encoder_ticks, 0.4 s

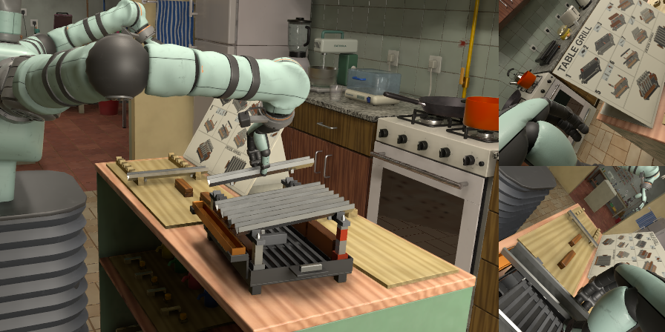R joints 74 100 -72 92 -63 83 71, 444 -403 1038, 11 -1 -99, 10 100 0, 16, tips 13 26 103, 17 54 105, 4 55 105. L joints 50 84 -18 99 120 -90 28, 509 369 1118, 0 -1 -100, -90 44 0, 40, tips 13 -13 104, 18 -65 105, 3 -66 105. Torso joints 250. Base. Camera -73 -1350 1340, 44 85 -27, 89 -45 4
2888,3182,1231,3100,1327,2990,2851,16,13,26,103,17,54,105,4,55,105,2621,3008,1847,3170,3414,1022,2364,40,13,-13,104,18,-65,105,3,-66,105,250,0,0,2048

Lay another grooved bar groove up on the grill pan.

2866,3177,1223,3090,1334,2972,2833,2,14,35,101,17,47,103,4,52,103,2620,3009,1847,3170,3414,1022,2364,40,13,-13,104,18,-65,105,3,-66,105,250,0,0,2048
